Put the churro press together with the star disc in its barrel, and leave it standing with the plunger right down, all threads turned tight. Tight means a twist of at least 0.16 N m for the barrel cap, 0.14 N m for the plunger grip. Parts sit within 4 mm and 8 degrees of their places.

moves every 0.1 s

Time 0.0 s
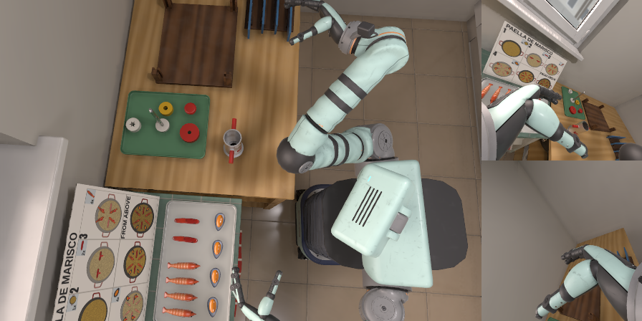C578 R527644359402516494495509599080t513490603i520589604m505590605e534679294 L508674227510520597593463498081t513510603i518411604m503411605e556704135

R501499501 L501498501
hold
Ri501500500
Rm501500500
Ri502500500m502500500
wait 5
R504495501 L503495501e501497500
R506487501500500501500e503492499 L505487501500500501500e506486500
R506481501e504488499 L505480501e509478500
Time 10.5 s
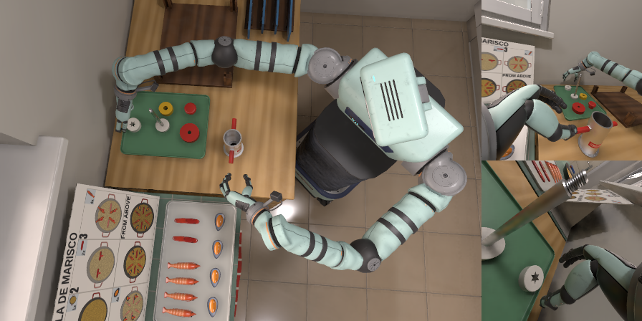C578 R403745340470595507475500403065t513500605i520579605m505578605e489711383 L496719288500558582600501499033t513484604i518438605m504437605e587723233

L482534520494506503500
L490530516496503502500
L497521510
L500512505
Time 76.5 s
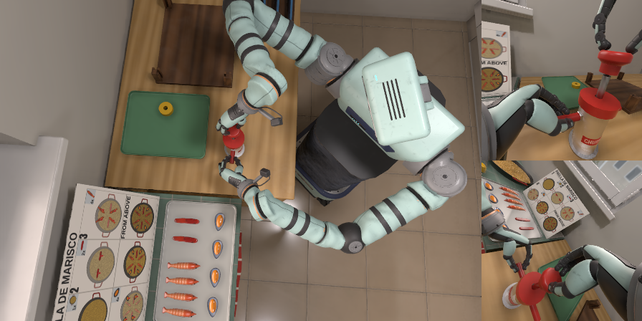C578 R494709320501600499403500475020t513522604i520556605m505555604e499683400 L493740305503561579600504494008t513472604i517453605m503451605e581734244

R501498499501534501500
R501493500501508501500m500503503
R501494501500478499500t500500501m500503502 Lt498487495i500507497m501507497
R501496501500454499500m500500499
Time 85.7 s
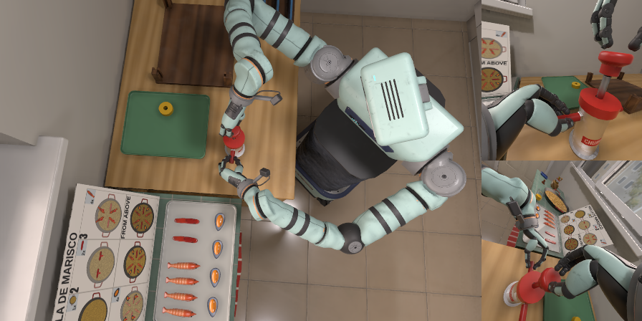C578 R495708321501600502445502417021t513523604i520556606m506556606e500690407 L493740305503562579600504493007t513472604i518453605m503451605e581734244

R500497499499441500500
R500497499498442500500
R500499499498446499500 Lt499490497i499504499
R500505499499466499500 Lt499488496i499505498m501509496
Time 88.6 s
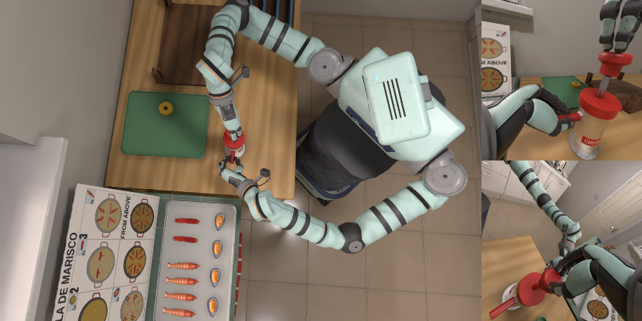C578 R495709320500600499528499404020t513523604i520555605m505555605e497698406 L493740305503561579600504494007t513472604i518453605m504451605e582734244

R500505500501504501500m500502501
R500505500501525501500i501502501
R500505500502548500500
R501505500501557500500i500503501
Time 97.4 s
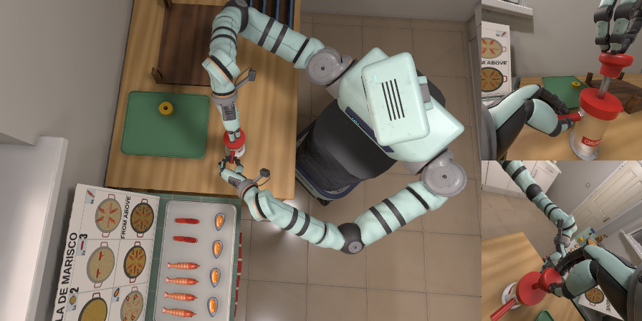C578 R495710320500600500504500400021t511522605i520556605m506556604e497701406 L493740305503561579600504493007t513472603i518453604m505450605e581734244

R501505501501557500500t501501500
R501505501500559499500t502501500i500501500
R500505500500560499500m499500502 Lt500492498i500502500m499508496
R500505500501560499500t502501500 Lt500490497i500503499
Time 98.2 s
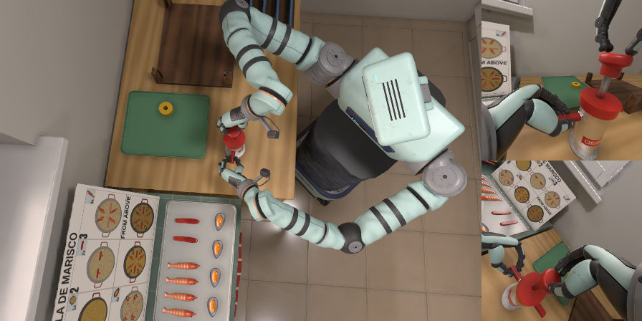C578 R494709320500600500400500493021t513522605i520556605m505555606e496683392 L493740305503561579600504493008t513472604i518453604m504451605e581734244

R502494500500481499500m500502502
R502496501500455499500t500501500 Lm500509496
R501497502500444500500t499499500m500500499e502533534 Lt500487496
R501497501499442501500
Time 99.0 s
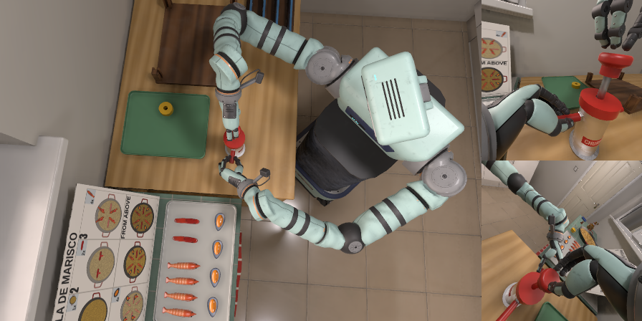C578 R495708320500600500505500400021t513522605i520556605m505556605e496703404 L493740305503561579600504494007t513472604i517453605m503451605e582734244

R501505499499463500500
R502508499500489500500
R502506501501521500500
R501505501502546500500e512482522
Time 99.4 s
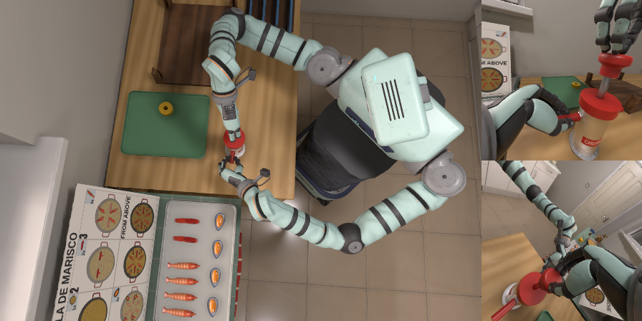C578 R495710320500600500503500400021t512522605i520555604m505556604e495707403 L493740305503561579600504493007t513472604i517453605m503451605e581734244

R500505500501557500500e512475516
R500505500501559500500i501501501m501501501e507473503
R500505500501559500500e499476486
R500506500500560500500m500501502
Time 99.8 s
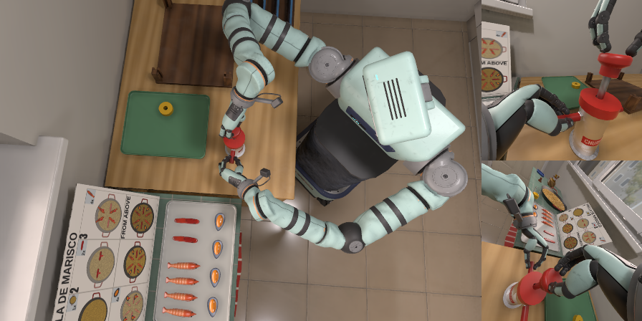C578 R495710320501600500433501426021t512522605i520555604m506556604e498695405 L493740305503561579600504493007t513471604i517453605m503450605e581734244

R500506500500560500500i500502502
R501505500501556500500i500503502
R501500500501536501500
R500495500501512501500m500501502
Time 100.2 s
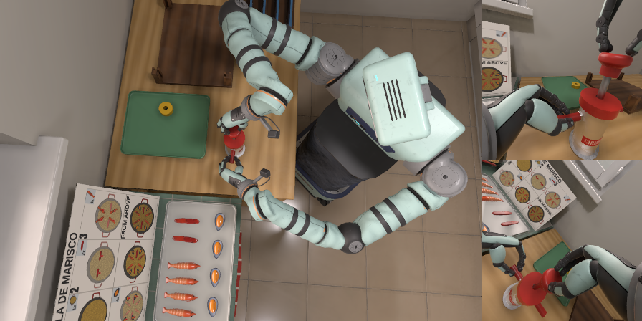C578 R495709320500600500400500493022t513522605i520557606m505556606e496683392 L493740305503561579600504493007t514472604i517453605m503451605e581734244

R500494501501481500500
R502496501500455499500i500499499m501500500
R501498502500444500500m500499499
R501497501499442501500e509522536
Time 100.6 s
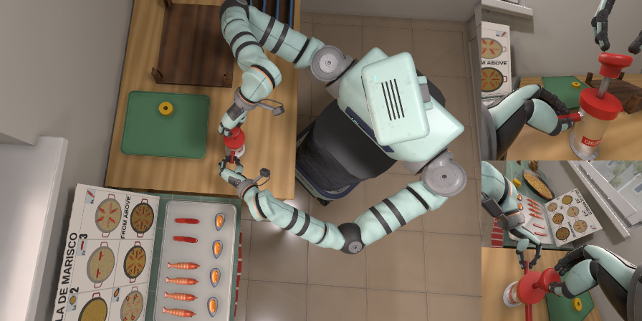C578 R495709320501600501426502433021t513522605i520556605m506556606e497692401 L493740305503562579600504494007t513472604i517453605m503451605e581734244

R501497500499441500500
R500497499499441500500
R499498499499442500500
R500499500499444500500
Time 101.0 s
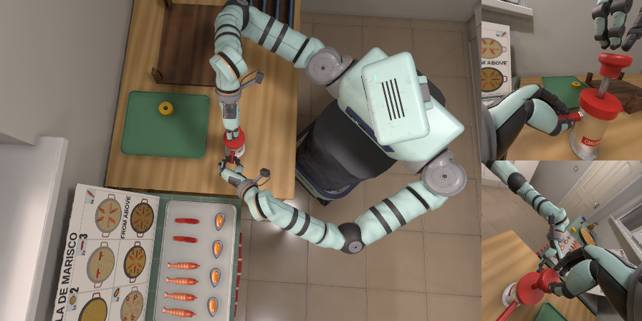C578 R494708320500600500506500400021t513522605i520556605m505556606e497700406 L493740305503562579600504494007t513472604i517453605m503451605e582734244

R501504500499464500500e487522478 Lt499487496m501510495
R501509499500487500500
R502507500
hold
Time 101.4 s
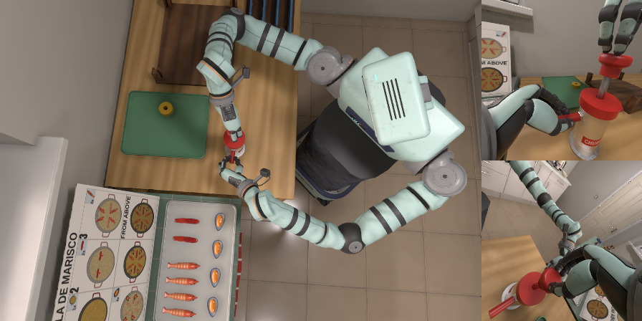C578 R495710320500600499527499404021t512522605i520556605m505555604e495706402 L493740305503561579600504493007t513472604i517453605m504451605e582734244

Rm500502501
hold
R500505500501503500500
R500505500501523500500m501502502
R501504500501546499500t501501500i499500500
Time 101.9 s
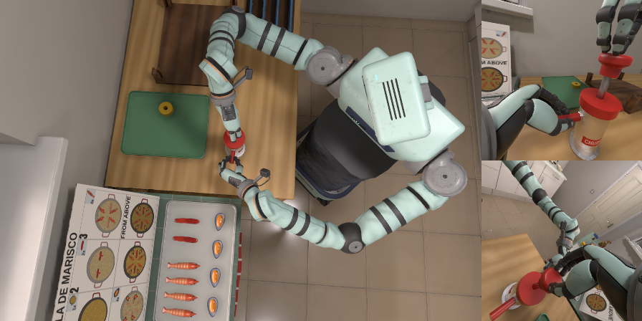C578 R495710320500600500513500401021t512522605i520556605m505555604e496704405 L493740305503561579600504493007t513472604i517453605m504451605e581734244

R501505501501556499500
R501505501501559500500
R501505500501559500500m500502503
R501505500500559500500
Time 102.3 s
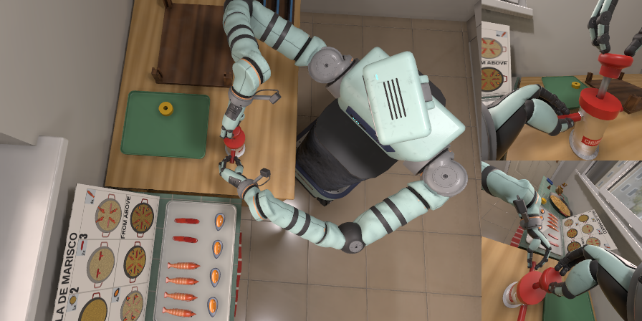C578 R495710320500600501433501426021t512522605i520556605m506556604e498694405 L493740305503561579600504494007t513472604i517453605m504451605e581734244

R501505500500560500500
R501504499500557500500t502501499
R501499499500537501500
R501494500501511501500m500504504
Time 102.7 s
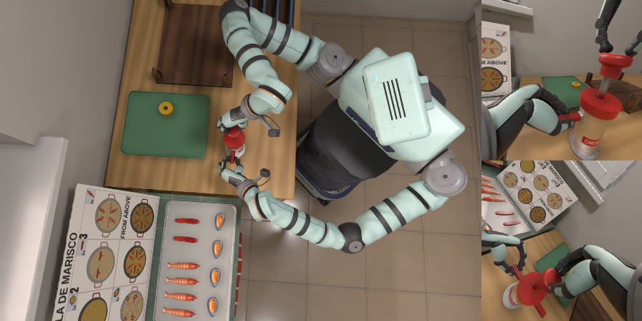C578 R495710320500600500400500492020t513523604i519556605m505556605e496683392 L493740305503561579600504493007t513472604i517453605m505451605e581734244

R501494501501482500500t500501500e500508510
R502496501500458499500t499499501m500501501e501523528
R501497501499446500500m500498498
R500498501499442500500
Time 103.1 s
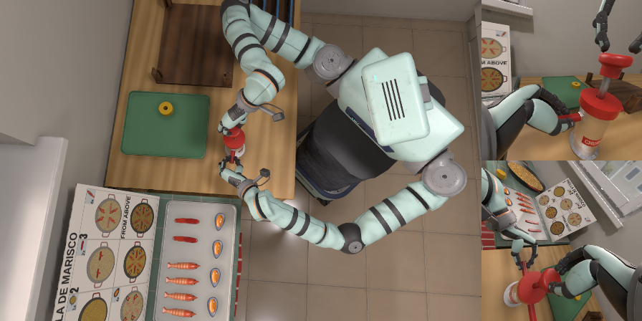C578 R495709320502600501412502453022t513523604i519556605m505559608e498690402 L493740305503561579600504493007t513472604i517453605m505451605e582734244

R501498500499441500500m500498498 Lt499486495i500503499
R501498499499443500500
R500502499498461501500
R500508499498486500500
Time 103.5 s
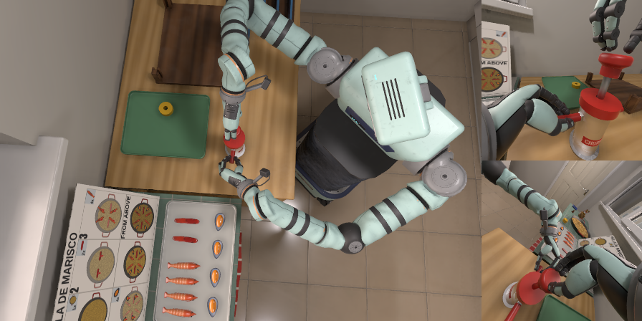C578 R495709320500600500481500402021t513522605i519556605m505556605e501694410 L493740305503561579600504493007t513472604i518453605m505451605e582734244

R501507500500517500500
R501506501501544499500
R501505500501557499500i501500500
R501505500501560500500t501501500
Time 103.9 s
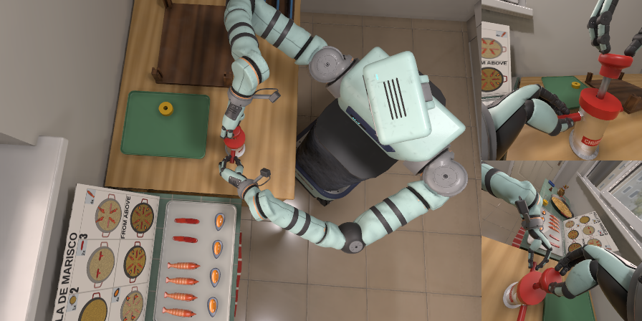C578 R495710320501600500434501425022t512522605i520556605m506557604e500692407 L493740305503561579600504493007t513472604i518453605m505451605e582734244

R501505500500560500500
R501505499500557501500t501498499i500502500m500502502
R501500499501539501500t502492499i500509500m499508502
R501494500501514501500t503485500i500516500m499516503
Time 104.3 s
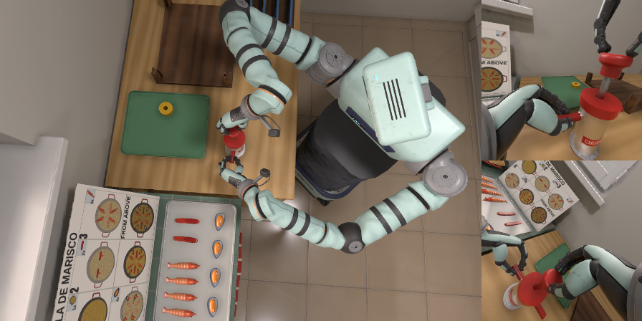C578 R495710320500600500401500487023t512521604i520557605m506557604e496683392 L493740305503561579600504493007t513472604i518453605m505451605e581734244

R501493502500484500500t501486500i500512500m498519502e501506510
R501495502500458500500t500492500m499510500e503520530
R501497501500445500500t499498500m500501499e507523538
R501498500499441500500m501497499
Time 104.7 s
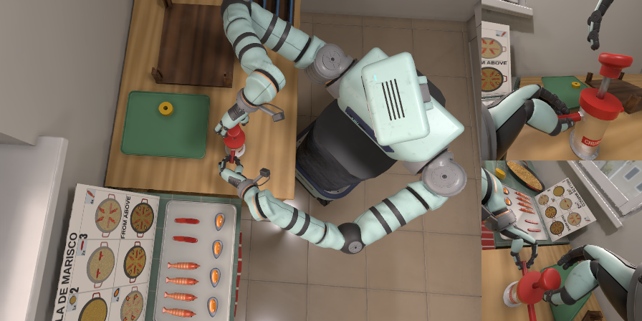C578 R495709320501600501417502444051t513508604i520570605m505573606e498688402 L493740305503562579600504493007t513472604i518453605m505451605e581734244

R500497499499441500500e511512529
R500497499499441501500m500498500
R500498500499441500500m500499500
R500499500499443499500
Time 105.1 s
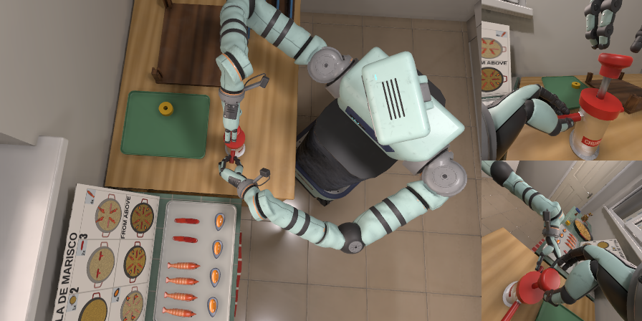C578 R495708320500600501493501400050t513508604i520570605m505570605e501693410 L493740305503562579600504494007t513472604i518453605m505451605e582734244

R501506499499462499500
R501515499499485500500
R500521501500497500500
R499524502t500502500i500498500m500498500
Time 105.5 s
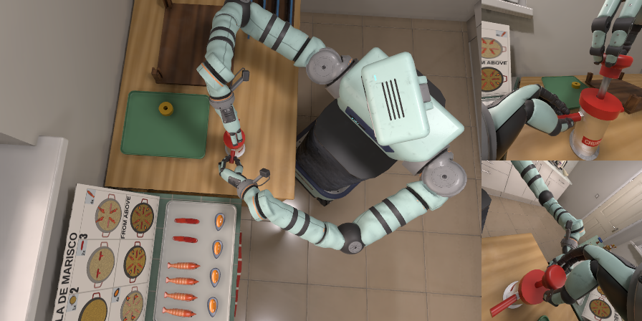C578 R494715320500600500527500404050t513508604i520570605m505570605e499697408 L493740305503561579600504493007t513472604i518453605m505451605e582734244

R499525501t500508500i500493500m500493500
R500523500t500512500i500488500m500488500
R501517501t500512500i500488500m500488500
R501510501t500502500i500497500m500498500
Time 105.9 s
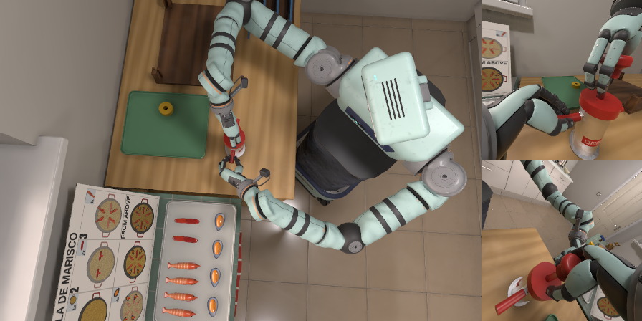C578 R494725320500600500527500404030t513518605i520560605m505560605e500699411 L493740305503561579600504493007t513472604i518453605m505451605e582734244

R501505500t501507498i499497499m500497498
R501503500t501517495i499493498m500494497
R500504501t503527490i498487496m500488495
R500505501t502521492
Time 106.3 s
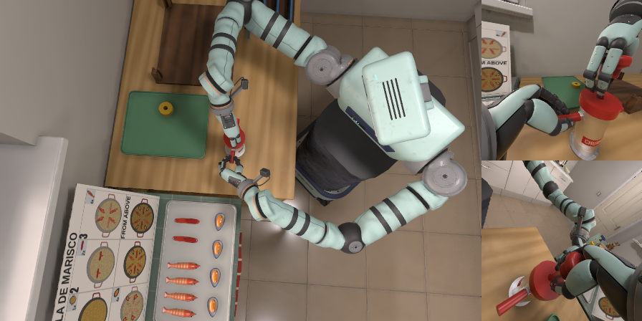C578 R494726321500600500527500404011t514530601i519554604m505553603e501699411 L493740305503561579600504493007t513472604i518453605m505450605e582734244

R500508500t501517494i499487496m499490497
R500511499500501500500i499490498
R500513500500519500500t502516494i499493499m500497500
R500514501500541499500t502512496i499495500m500501502
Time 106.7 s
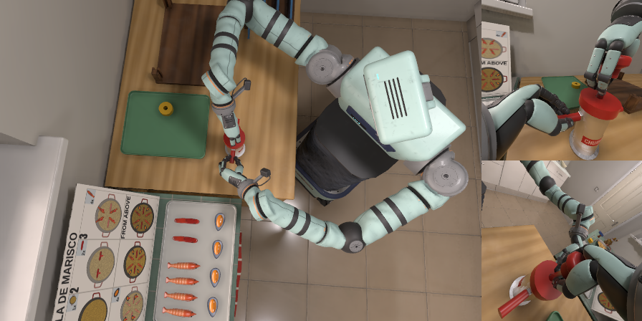C578 R494726321499600501522501402003t512532601i519550603m504545600e502697413 L493740305503562579600504494007t513471604i518453605m505450605e581734244

R501515501500552499500t502506499i500498500m501505503
R501517501499555500500t502500501i500500501m500506503 Lt500488495i500505498m499511494
R501517501499555500500t503497502i500501500m500507502
R501518500499556500500t503495502i500501501
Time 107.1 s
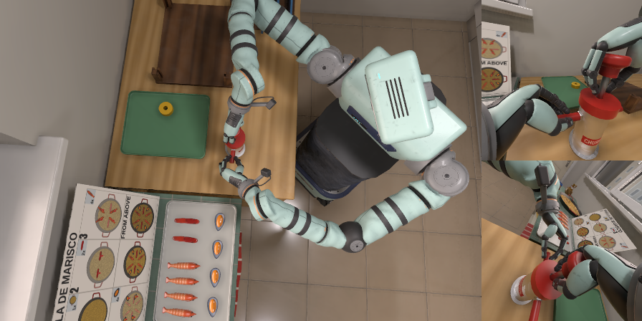C578 R495727321501600501440502420011t510529602i520555605m505551603e503694413 L493740305503561579600504494007t513470603i518452605m503450605e581734245

R501516500500557501500t503496501i499500500m500504501
R498500500500498500500t502498501 L498500500
R498500501500473500500
R498501503i500499500 L500499502
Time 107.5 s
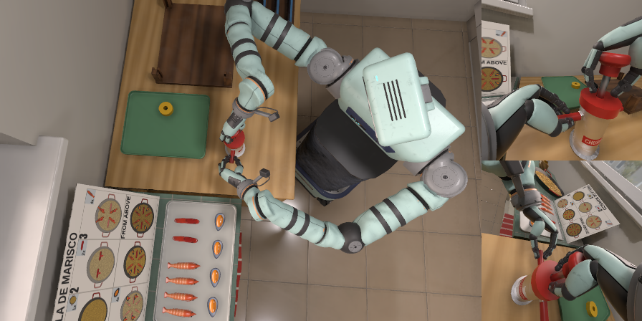C578 R495727321502600501425502434020t513522604i519556605m505554604e500697409 L492740305503561579600504493007t514472603i518453604m502452604e581734244

hold
hold
R500503501499500501500t500508499i500498500m500499500
R499505503t501516496i499494498m500495498
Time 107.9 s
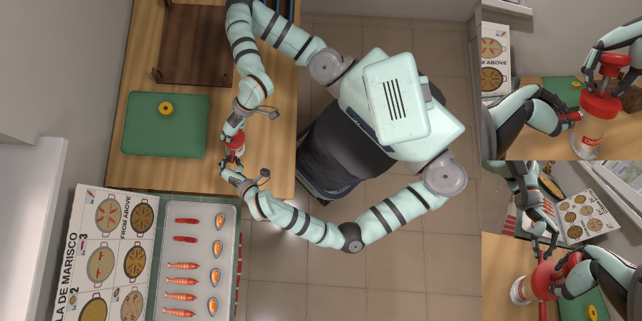C578 R495727321501600500426501433021t513522604i520556605m505555604e500696410 L493740305503561579600504493007t514472603i518453604m502451604e581734244

R499506502499500501500t501522493i499490497m500492497
R499508501499504501500t501517494
R499510501500521500500t501511496i499493498m500497499 Lt498487496i499504499
R500510501500538499500t501507498i499496499m500501500
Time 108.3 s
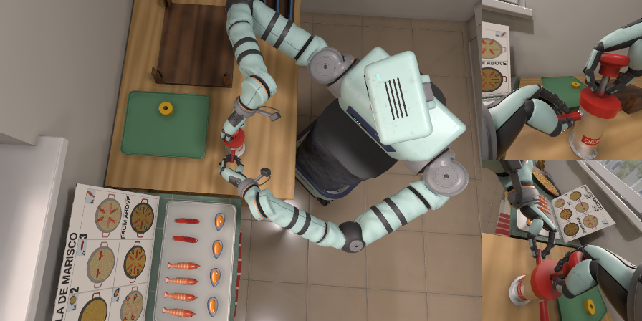C578 R495727322500600500422500438006t513531601i520552604m505548602e499697407 L493740305503561579600504493007t514471603i518452605m502451605e581734245

R500510499499546499500t501504500i499497500m500502501
R500510499499545500500t501502500i499499500m500503501 Lt497489496i499506498
R499509501500528501500t501501500i500499500e496486474
R499509503500511501500t501501500i500499500m500502501
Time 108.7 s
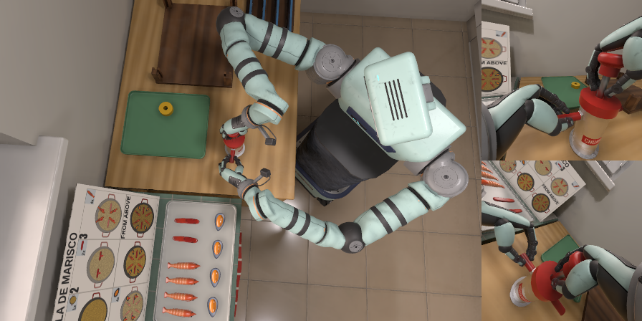C578 R495727321500600500400500496011t513529602i520554604m505551603e494692393 L493740305503561579600504493007t514471603i518452605m502450605e581734245

hold
hold
L499500501500500500500
hold
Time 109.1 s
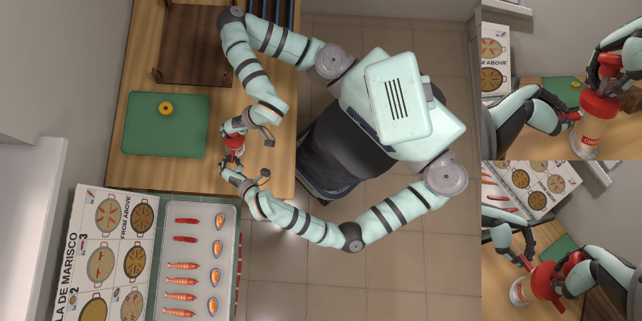C578 R495727321500600500400500498013t513527602i520554604m505552604e494691392 L493740305503561579600504493007t514471603i518452605m502450605e581734245

hold
R500509502
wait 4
Lt497489496
R500507502t500502500i500499500 Lt499495498i500503499m501505498
R500504502t500499500i500501500 Lt500501500i500499500m500499500
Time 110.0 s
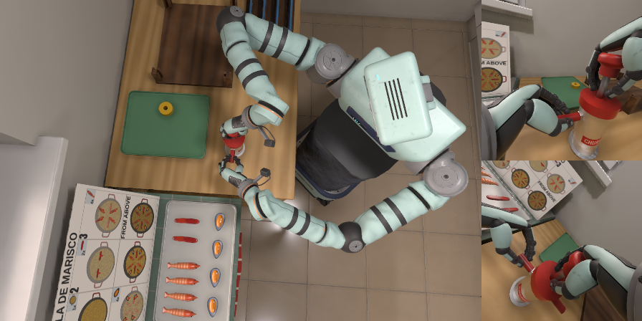C578 R495727321500600500400500498014t513527602i520554604m505552604e494691392 L493740305503561579600504493007t513471603i518452605m502450605e581734245

R500499502m500501500e502495500
R500492502e503492500 L500499501t500501500i500498500m500498500
R501481502m500502500e504489501 Lt499501500i500498500m500498500
R502472501t500499500i500502500m500503500e505485501 L502498500t499503500i500497500m500496500
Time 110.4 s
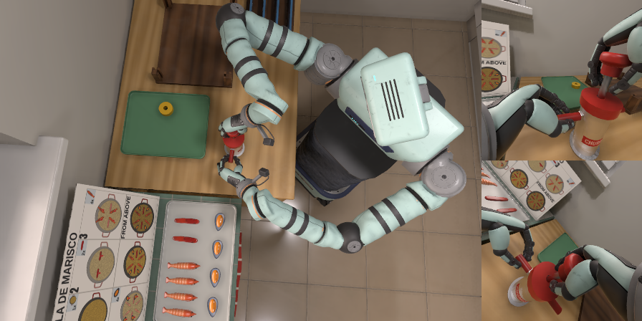C578 R494725321501600500400501499016t513525602i520556604m505553604e495687393 L492740305503561579600504493012t514474604i518450605m502449605e581734244

R503470500t500491501i500509501m500511501e506482500 L503495496t499510500i500489500m500490500
R502469499t500482502i500516501m500516501e507481499 L503492490t499516500i500484500m500486500
R501469500t500474501i500522500m500520501e507483500 L502488483t500516500i500483500m501485500
R501472501500499501500t500474499i499524498m500518500e507485501 L500484480m501489500
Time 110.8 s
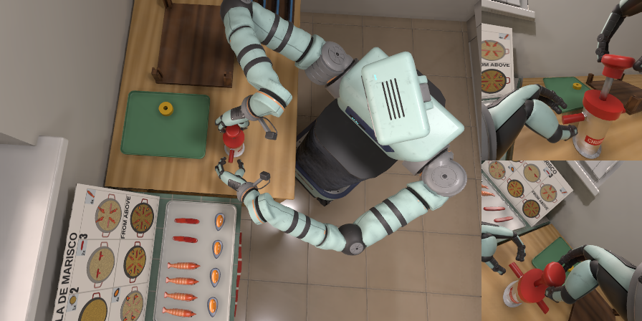C578 R494711322500600499400500499048t513509604i520571606m505568605e499679394 L492737301503561579600504493039t513487604i518435605m502435605e582733243

R502482501t500484499i499513499m500512500e501496498 L501488488t500505501
Rt499496500i500502500e494509493
Rt500503501e491515491
R500500499t500504501i500496501e491515491 L500499499
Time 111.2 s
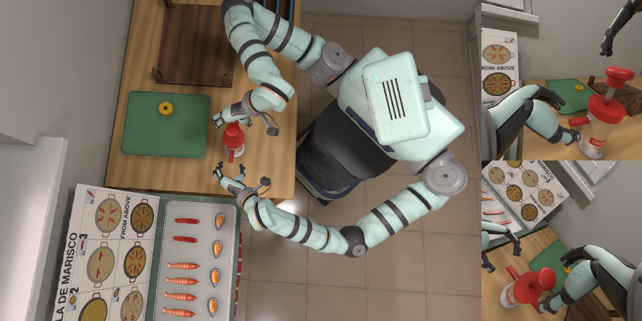C578 R495706322499600499400499498074t513495604i520583605m505580605e498680393 L492734298503561579600504493050t513492605i518430605m503429605e582731242

Re491515490
R503493503499499502500i500499500e494512495 L502493495t500505500i500495500m500495500
R503484509498496505500e499507505 L502483485
R503481515497493508500e501509515 L501475478
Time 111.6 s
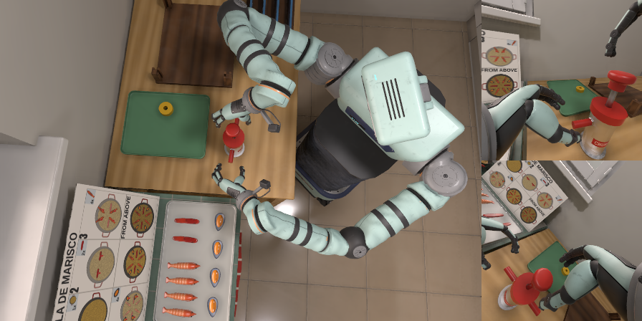C578 R494703324496600497400496495070t513498605i520580605m505580605e496684393 L492731294503561579600504493056t513495605i518426605m503426605e582729241

R503485520495491510500e503515523 L501472477
R502490523495490512500 L501475480
R502493523495489512500 L501481486
R503494521495489511500e510523533 L501488492
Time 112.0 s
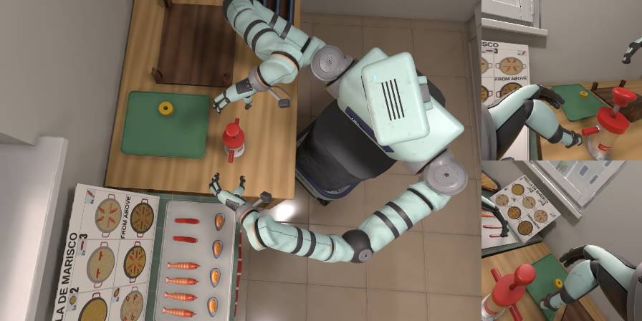C578 R494699333480597488404478481070t513498605i520580605m505580605e500690406 L492721286503561579600504493060t513497605i518425605m503425605e582722239

R503494519496490511500e507526523 L502494497
R503494518496492510500
R502495520495492510500e493548504 Le499502502
R500496522495491510500e498550507
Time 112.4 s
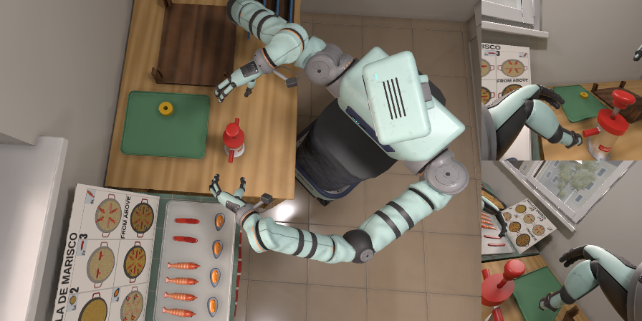C578 R495696341467591476413461469070t513498605i520580605m505580605e501706414 L492720285503561579600504493060t513497605i518425605m503425605e582721239

R499500522496495506500e514530525
R501498516497497504500e529502540
R504494505499496505500e528487534 Le498501502
R504494499501498504500e513489515
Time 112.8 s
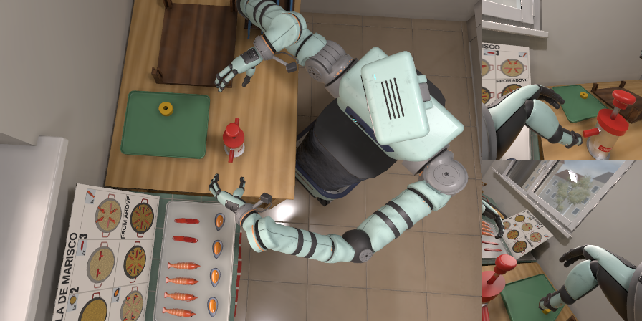C578 R494695347461587469420452465070t513498605i520580605m505580605e510710427 L492719285503561579600504493060t513497605i518425605m503425605e582721239

Re502497503
R500500500500500500500
hold
hold
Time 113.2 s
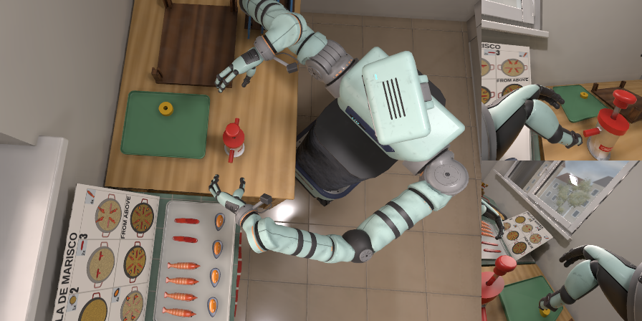C578 R494695347460587470420451464070t513498605i520580605m505580605e511710427 L491720285503561579600504493060t513497605i518425605m503425605e582721239

hold
hold
hold
R502498500
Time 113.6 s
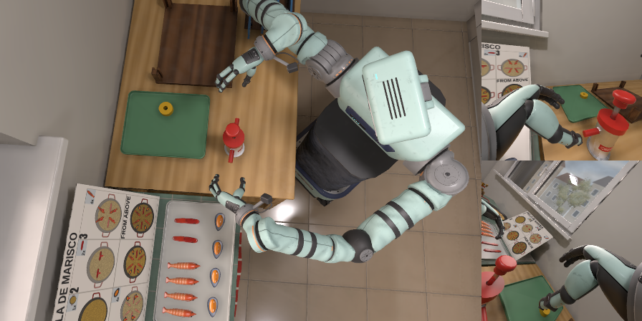C578 R494695347460587470420451464070t513498605i520580605m505580605e511710427 L492720285503561579600504493060t513497605i518425605m503425605e582721239

R502498500
hold
hold
hold
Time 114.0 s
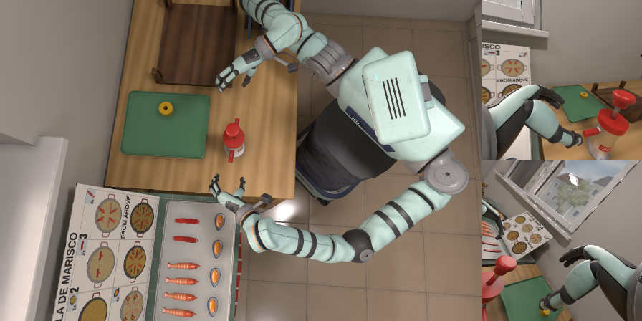C578 R494695347460587470420451464070t513498605i520580605m505580605e511710427 L492720285503561579600504493060t513497605i518425605m503425605e582721239

done
